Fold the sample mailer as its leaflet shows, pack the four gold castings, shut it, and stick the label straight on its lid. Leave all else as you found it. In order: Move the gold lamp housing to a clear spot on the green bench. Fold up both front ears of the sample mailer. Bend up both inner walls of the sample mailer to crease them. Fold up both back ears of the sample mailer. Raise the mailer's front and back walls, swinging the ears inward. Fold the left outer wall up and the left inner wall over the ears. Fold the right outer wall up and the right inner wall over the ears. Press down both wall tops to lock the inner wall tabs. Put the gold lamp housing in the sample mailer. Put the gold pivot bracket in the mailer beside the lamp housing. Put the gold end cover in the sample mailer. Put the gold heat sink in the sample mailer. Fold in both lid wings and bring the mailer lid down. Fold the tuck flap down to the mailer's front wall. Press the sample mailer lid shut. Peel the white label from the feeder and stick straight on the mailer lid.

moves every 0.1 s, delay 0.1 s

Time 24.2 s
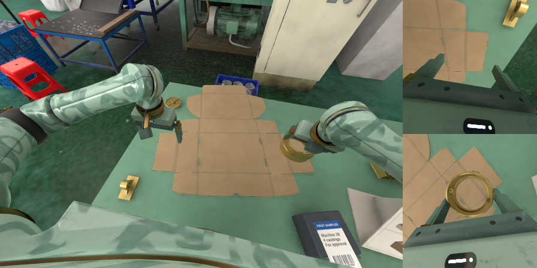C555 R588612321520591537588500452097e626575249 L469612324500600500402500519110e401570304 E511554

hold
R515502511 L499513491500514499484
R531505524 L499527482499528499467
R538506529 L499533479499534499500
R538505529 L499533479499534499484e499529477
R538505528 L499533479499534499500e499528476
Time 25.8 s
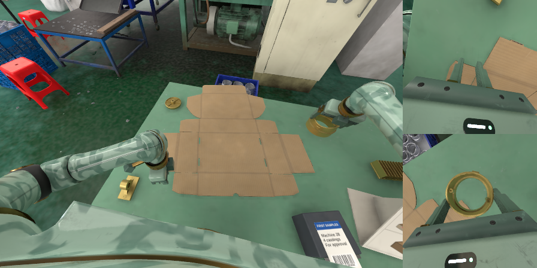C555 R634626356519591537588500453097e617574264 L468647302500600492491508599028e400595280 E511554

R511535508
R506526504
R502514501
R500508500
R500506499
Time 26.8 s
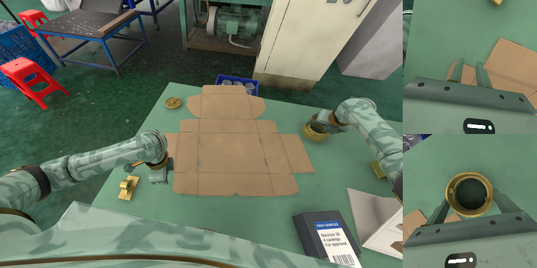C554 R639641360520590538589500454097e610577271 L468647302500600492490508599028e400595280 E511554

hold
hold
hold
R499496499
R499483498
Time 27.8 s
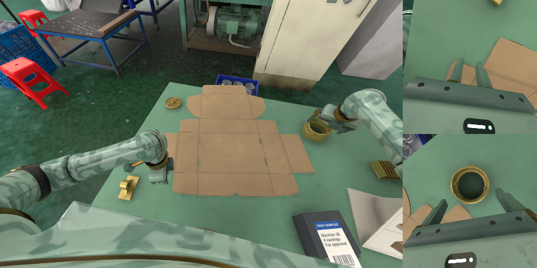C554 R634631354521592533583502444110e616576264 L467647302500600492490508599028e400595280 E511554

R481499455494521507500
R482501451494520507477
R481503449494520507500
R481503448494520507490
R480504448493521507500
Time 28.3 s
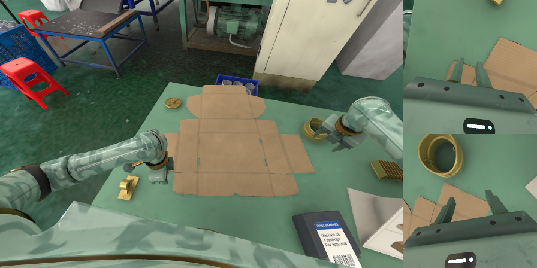C554 R623630330519597518556504417069e624578249 L467647302501600492490508599028e400595280 E511554

R480505449493521507489
R480507454494520507500
R480510461494520507490
R480515471493521507500
R480520481494521507490
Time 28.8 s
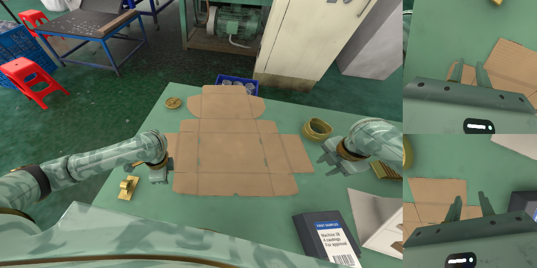C554 R613633306511599503521501402038e630574236 L467647302501600492490508599028e400595280 E511554

R479528489494520507500
R478532495495518506500
R486522498497512504500
R495508499
hold
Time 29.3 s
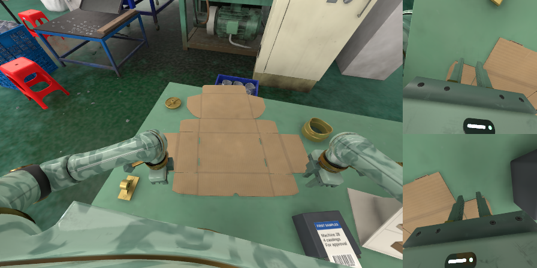C555 R603647300499600492489492401028e626580237 L467647302500600492490508599028e400594280 E511554

R500499500
hold
hold
hold
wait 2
R498508501504500499500 L502508500504500500500
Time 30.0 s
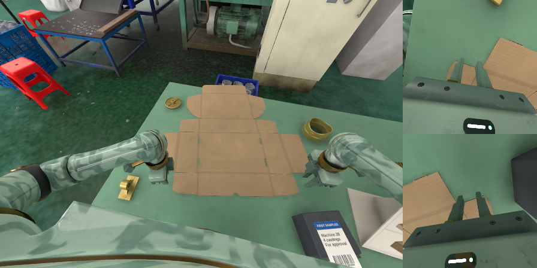C554 R602647300499600493488493401028e626580237 L467647302500600492490508599028e400595280 E511554

R497516501508500499500 L504516500508500500500
R497516500 L504516499506500500500
R499511499 L502511500
R499509500 L501509501
R498508500 L501508500
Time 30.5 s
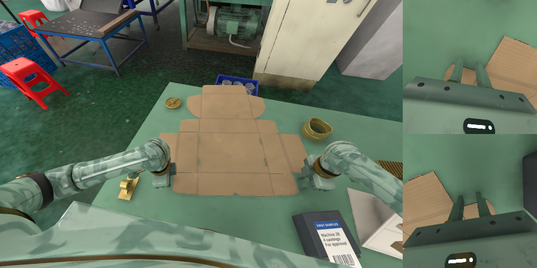C554 R602654301500600499488499401028e625583234 L469654302500600499491501600028e401598277 E511554

hold
R498505499500500500500
hold
L500500500
hold
L500502500
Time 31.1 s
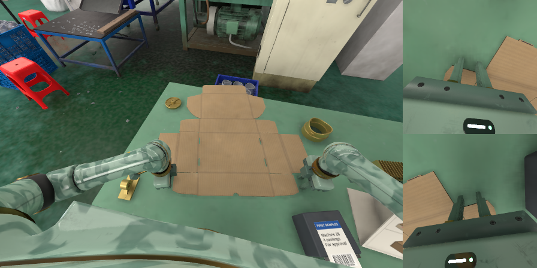C554 R602654301501600500488500401028e625584235 L469656302500600500491500600028e402598276 E511554

L501504500
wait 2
R498502499509501500500 L500501502510499501500e500505489
R497499499517503499500 L501499504518497502500
R491500499513506499500 L506499504514494501500
R486501500504507500500 L511501503505492500500
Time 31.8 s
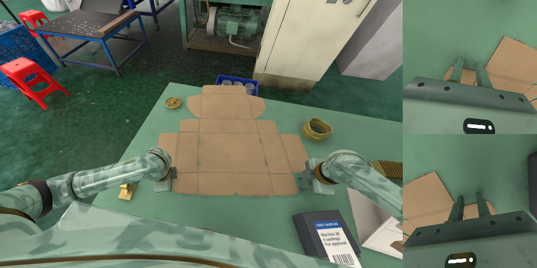C554 R601653301503599515486516402027e627582230 L469655303497599514489486598028e402600274 E511554

R487502501498505502500 L509501502499494499500
R491501501496502503500 L508501501497497498500
R491501500495501504500 L508500501495499497500
R490500500494501505500 L508500500494500496500
R490499500492501505500 L508499499493499495500
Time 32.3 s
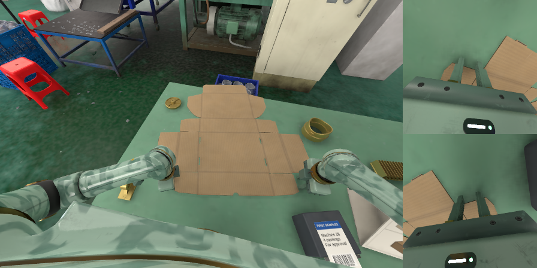C554 R600653300505599510480511403027e626583230 L470655303495599510483490598027e405602273 E511554

R490498500491501505500 L508498499492499495500
R490498500490500506500 L507497499490500495500
R490498500489499506500 L507496498488500495500
R491498500488499506500 L507496498487501495500
R491499501488497505500 L507497499487504495500
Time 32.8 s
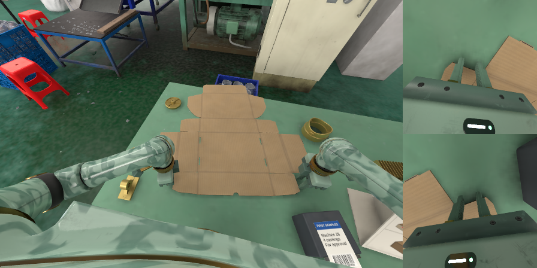C554 R600652300501600492482492402028e624584237 L470654303499600493484507598027e405600277 E511554

R491499502491487504500 L508498500491513496500
R491498502496478503500 L508497501496521497500
R491494502498482503500 L507492500497518498500
R491487501498491503500 L508486499497509498500
R486478500500497503500 L512478498499503497500e505496510
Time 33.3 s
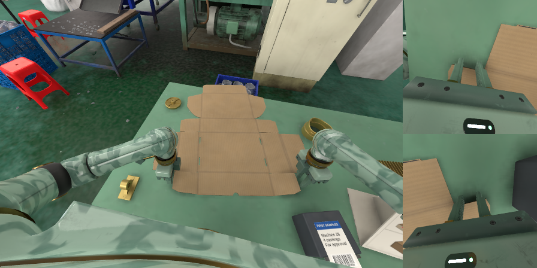C554 R599650301504598481506481402028e621584245 L471652303496598481509519598027e408598283 E511554

R480472500501501503500 L518471498501499497500e507495513
R472470499501503503500 L526468497501498497500e514493519
R466473499500503503500 L533471497500497498500
R461478499499504503500 L538477497499496498500
R462482500499505502500 L538482498499495498500
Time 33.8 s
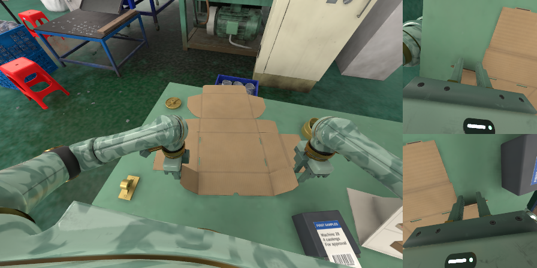C554 R588636301502598482503482402028e624579248 L482637303498598482505518598028e413594293 E511554

R461490500e488505518 L538490498e534501514
R461499500500501501500e484511517 L539500498500499499500e537506507
R463511500 L537511499e536511499
R467520500 L533519500e532514491
R475526499 L524526500e525517485
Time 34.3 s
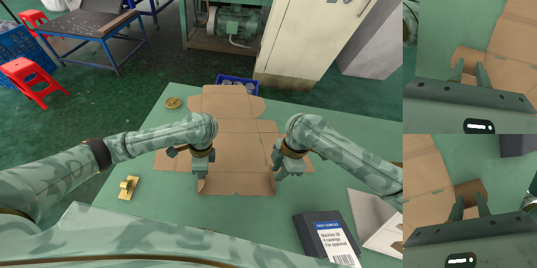C555 R568636302500598482499482402028e617582257 L502637302499598482501518598028e431595300 E511554

R483529499 L516529499e517518482
R490527499 L509528499
R495523500 L504524500
R499517500 L500518500
R500512499 L499513501
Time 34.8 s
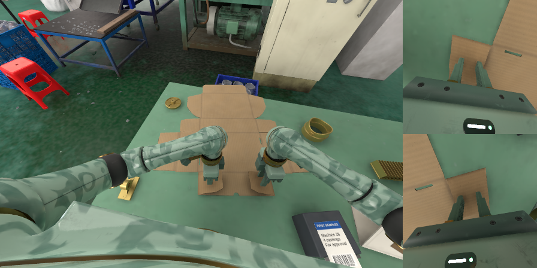C554 R561649302500598482499482402028e608591257 L509651302499598482502518598028e440602292 E511554

R500507499 L499508500
R499505498 L498505499
R491505492499502500500 L491505497499501500500
R483505485499504500500 L482505493499503501500
R477505480498505500500 L476505490499505501500
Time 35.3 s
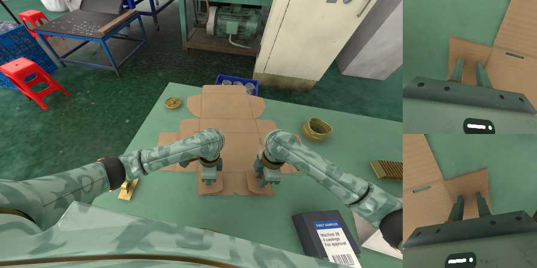C554 R559651301499599483496483401028e607593256 L507653302501598483503517598028e439603291 E511554

R477505479498504500500 L475505490499505501500
R478505480498504500500 L477505491499505502500
R479505480498505500500 L478505491499505502500e482502492
R479504480498505500500 L478505491499505501500
R478504480498504500500 L477505491499505501500
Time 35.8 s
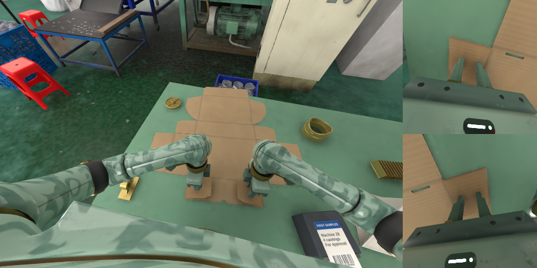C554 R548651291497599483487483402028e605595255 L496652297499599483512517598028e428604288 E511554

R477504480498504500500e489510496 L477505491499505502500
R479502482498504500500 L478503491499504502500
R487492488 L485492494499503502500
R496480497 L494480500
R503474516500500500500 L502475517500501501500
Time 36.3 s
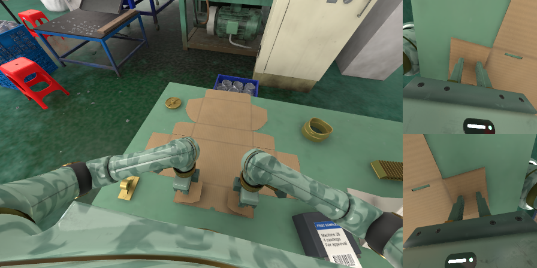C554 R539649284497598483481483403028e602598255 L488650294497598483519517597028e420602286 E511554

R508476533501499500500 L505476532501501500500e509485523
R512481535501498500500 L502481536501501500500e507487518
R515486528501498500503 L496486532501501500503e501489513
R521491521502499500503 L488491527502501500500e494491507
R528495516502499499500 L481494525502501500500e487493502
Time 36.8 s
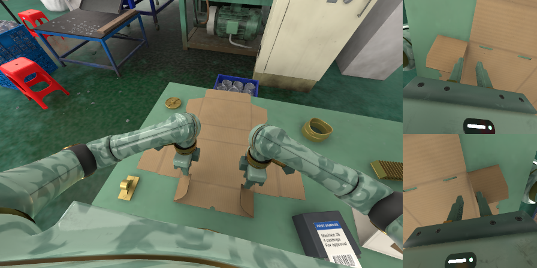C555 R544638298497599485483484403031e603591264 L488640309497599485521516597031e421595296 E511554

R534499512502499499500 L473498525502502499500e482495497
R538502510502499500500 L467501524e478496493
R543504507502499500500 L463503523502501500500e476496490
R547504506502498499500 L460504523502501500500e476495489
R547505505 L458505523502501500500e477495488
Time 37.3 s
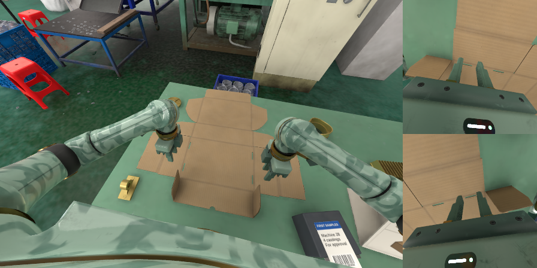C554 R565638304498599488485488402031e612587257 L471640322498599487524513596031e412592294 E511554

R548505506502499500500 L457506523502501500500
R547507504502499500500 L458507522502502500500
R546507503502499499503 L459507521502502500503
R544508501502499499500e509498482 L459508518503501500500
R543510499502499499500 L459510516503501500500
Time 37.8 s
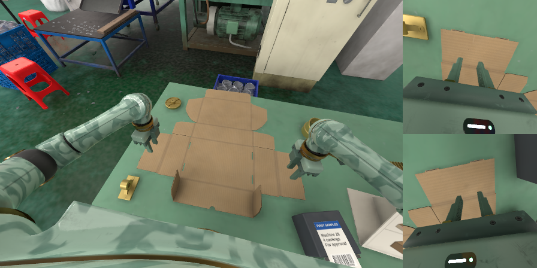C554 R590642307499600491487491401034e621584247 L448643334498600490526510596034e400589288 E511554

R543513496502499499500 L459513513502501500500
R541514495502499500500 L461513511502501500500
R526509497502499500500 L475508506e494501492
R509503499 L491503502
hold
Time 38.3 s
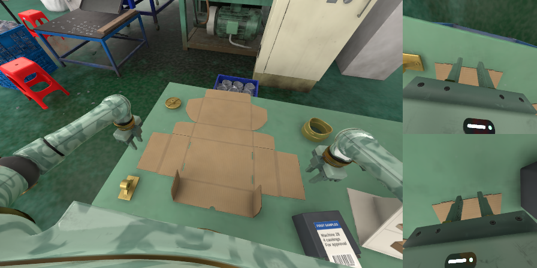C554 R609647305499600493490493401034e624582239 L431649340498600493528507596034e394588282 E511554

hold
R499500499
hold
R501504502497499500500 L502503500498501501500
R504510507493498500500 L505510503494501502500
R503514509493497500500 L507515504493501502500
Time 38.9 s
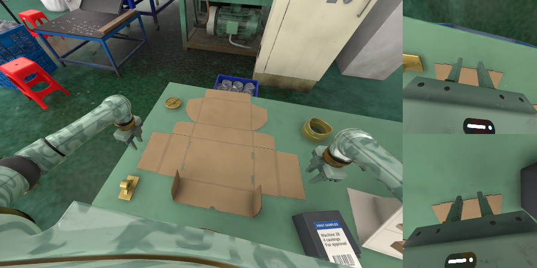C554 R609648305499600492490492401034e624583240 L431649340498600493528508596034e395588283 E511554

R500514505 L506514502496501501500
R495509501499498500500 L506509498499502500500
R488503501500495500500 L512503496500505500500
R485502502501495501500 L514502496501505500500
R489502502503497501500 L510501498503503499500
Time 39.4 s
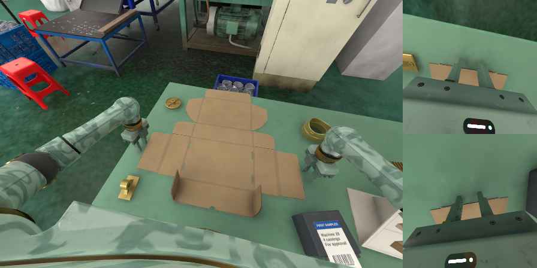C554 R608653308500599485495485401034e620586247 L435655341495599486532514594034e401591287 E511554

R490501501505499502500 L509501498504502496500
R490501501506499503500 L509500498504501495500
R491500501506499503500 L509499498505501495500
R491499501507498503500 L509498498506502495500
R491498501509499503500 L509498498507501494500
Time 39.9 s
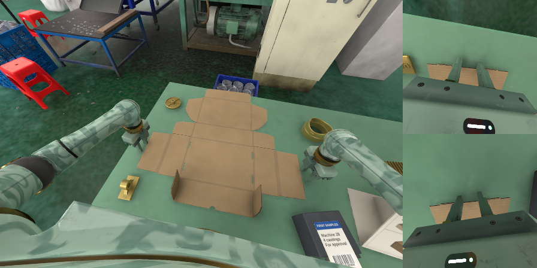C554 R608653308503600493496493400034e621586242 L435655341495600494533507594033e399591283 E511554

R491497502511499503500 L508497497508500493500
R491497501512500503500 L508497497510500493500
R491497501512501503500 L508497498511500493500
R491498500510506503500 L508498497508494494500
R491499500506515502500 L508499496504485495500
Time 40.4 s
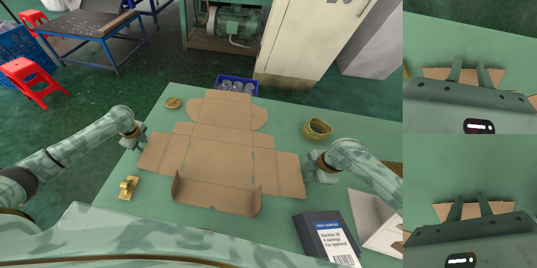C554 R608652308503599511495511401034e624585234 L435654341501599512531489594034e393591276 E511554

R491497499502518502500 L507498496501483497500
R493492500501511502500 L506493497500489498500
R491486501499504504500 L509486497498495497500
R487479502495500505500 L512479497494500497500e504498510
R482476503492498505500 L517476497491503498500
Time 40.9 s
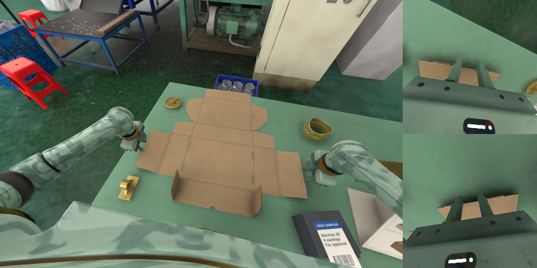C554 R607649308506599514474515405034e625584232 L436651340499599515511485598034e392591275 E511554

R478477505492496504500 L522477496490504499500
R476480505493495504500 L524481496492505499500
R474484505495496504500 L525484495494504498500
R474488505497498503500 L526488495497502498500
R476491505 L524491495
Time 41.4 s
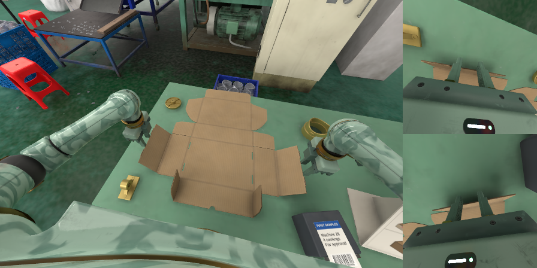C554 R598637310502600501481501402034e624582242 L445639339499600501518499598034e396589285 E511554

R489494502e496503504 L511494497
R511499497 L489499501499500499500
R526501494 L473501504
R531501493 L469500505e486495490
R524499508501500500500 L481499516501501500500
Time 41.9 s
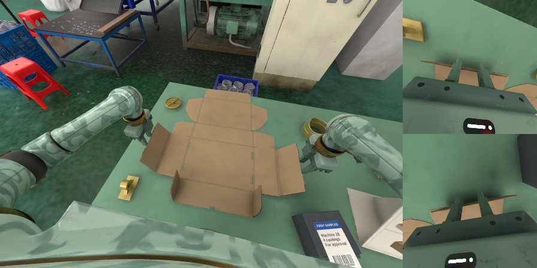C554 R598635309500600500482500402034e624581242 L444637338500600500519500598034e396587286 E511554

R511499532502499500500 L502499534502502500500
R501499550502497500497 L517499547502502500497
R498499555502497499500 L522499551502502500500
R497500552503497499500 L522500547503503499500
R495502546503497499500 L522502540503503499500
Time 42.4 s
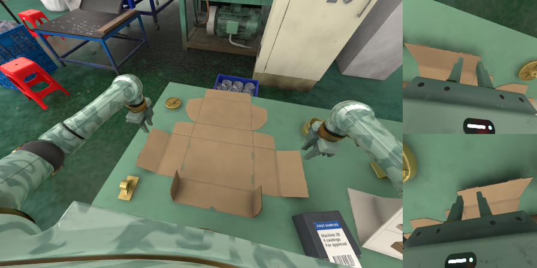C555 R604635326500600501485501401031e618582254 L445637356500600501522499598031e406587294 E511554

R492507537503497499500 L521506532503503500500
R489512528504497499500 L521511522503503500500
R484519517504497499497 L521519510504503500497
R479526508503498499500 L523526501504502499500
R481524503502498499500 L519524496503502499500
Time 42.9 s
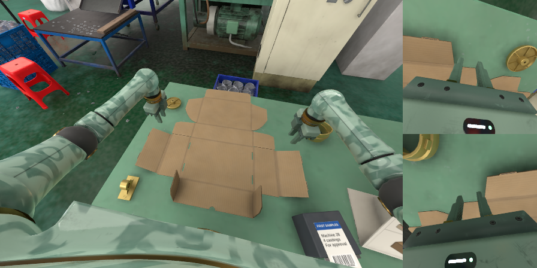C555 R599641344500600506490506401030e606583269 L456642371502600505527495596028e422587304 E511554

R490512501 L510512497
L503503499
hold
hold
hold
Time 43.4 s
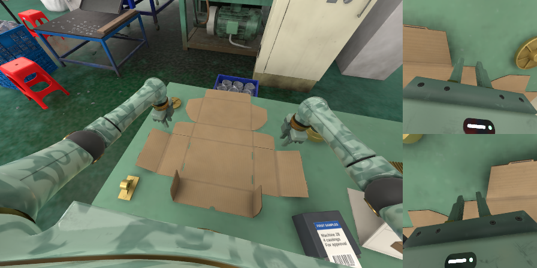C554 R595647345501600507492507401028e602586270 L461649370502600508529492595028e425590303 E511554

hold
hold
hold
R500500499
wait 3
R499503500494499501500 L501504500493501502500
R498507500487499501500 L502508500487501504500
R498509502484499501500 L503510500484502505500
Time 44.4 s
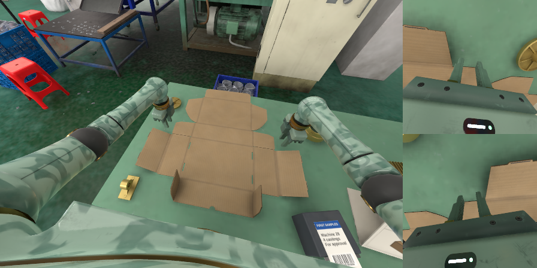C554 R594648345500600501493501400028e601586272 L461650371501600501530499596028e428589305 E511554

R498509501485498500500 L503509499485502505500
R497508499490498500500 L503508498491501503500
R496508499 L503509498497501502500
R492505501500497499500 L508506498500504501500
R487502503501494500500 L514503497501506500500
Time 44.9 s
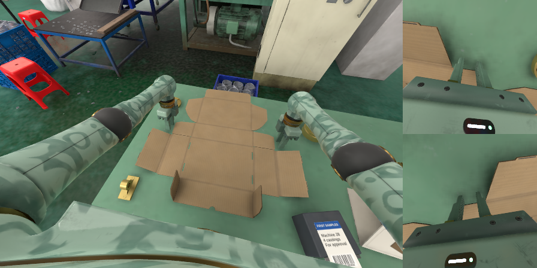C554 R593653345499599483495483402028e586577286 L462654370494598484532517593027e445579313 E511554

R488502503503495500500 L513503498503505498500
R491502502505498501500 L509502498504502497500
R491501502506499502500 L509501497505501496500
R491500502507499503500 L509500498506501495500
R491499502508499503500 L509499498507501494500
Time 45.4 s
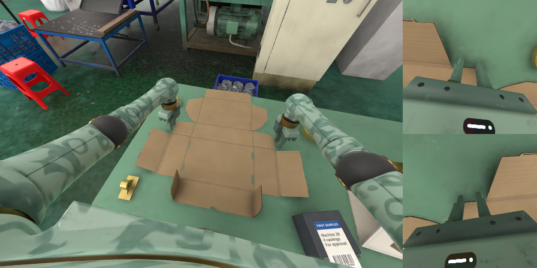C554 R591653346503599489499489401027e589581282 L464655370493599491536511593027e442583310 E511554

R491498501509499503500 L509498498507501494500
R491498501511499503500 L508497498509501493500
R491497501513500503500 L508497498511500492500
R491497501514501503500 L508497497512499492500
R491497501514503503500 L508497497511496493500
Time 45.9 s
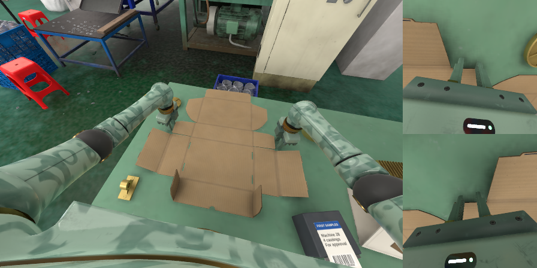C554 R591653346503600507498508400028e598587272 L464654370500600508535492593028e430590304 E511554

R491498500509513502500 L508498496507487495500
R491498499504521502500 L508498496503479496500
R491493500503517502500 L507493496502483497500
R490486500503509502500 L508486497502491497500
R486478501501502503500 L513478496500498497500
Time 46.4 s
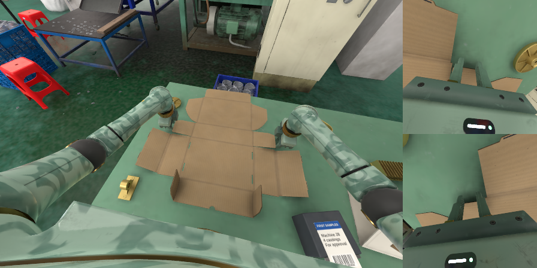C555 R591650345508598518474519405028e602591265 L465652369499598520511481598028e425594298 E511554

R481472503499498503500 L518472495498502497500
R473469506499497503500 L526470494498503497500
R467471507500497503500 L532472493499503498500
R461477508501495503500 L538477492499505498500
R462482508500494502500 L538482493500506499500
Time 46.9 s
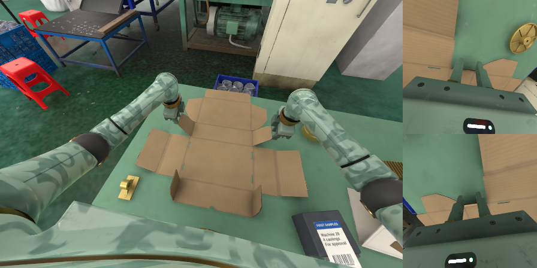C554 R580636348505598517477518404028e601587269 L476637367502598518514482597028e428592302 E511554

R461490507 L539490492
R461500506 L538500492
R464511506501500500500 L535511493500500499500
R468519505 L532519494
R475526504 L525526494
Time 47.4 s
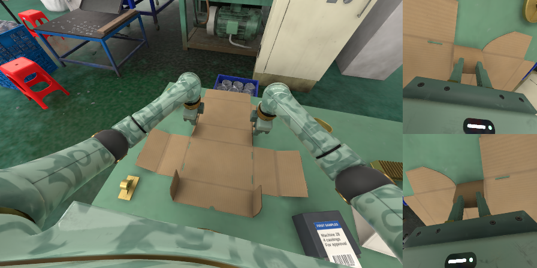C554 R560636351504598518482518403028e590587276 L495637364503598518518482597028e441591304 E511554

R483529502 L517529495
R491527501 L509528497
R496523500 L504524499
R499517500 L501517500
R500510499 L499509500
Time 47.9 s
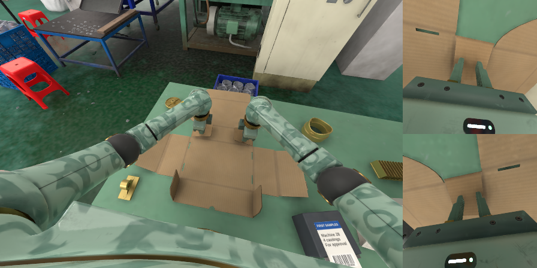C554 R553649353504598518482518403028e582590277 L502651362503598518519482597028e448593302 E511554

R501494499 L499493500
R499480497 L498478497
R492477487 L497469485
R484483474 L494466471
R480486467 L492465465
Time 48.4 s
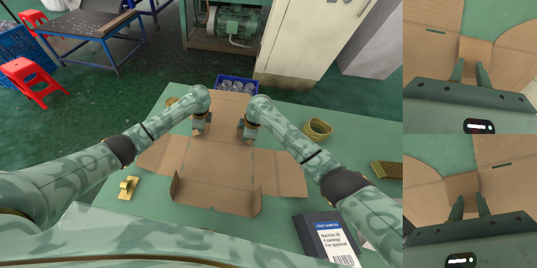C555 R551644349503598518482519403028e583591276 L501643358504598518519481596028e446594301 E511554

R480488468 L491468463499500501521e488510489
R488493481 L491483458494500502500
R495498493 L490498452490500502539
L490506449488500502500e481503495
R497500498499500500527 L491508449487500503521e478496501
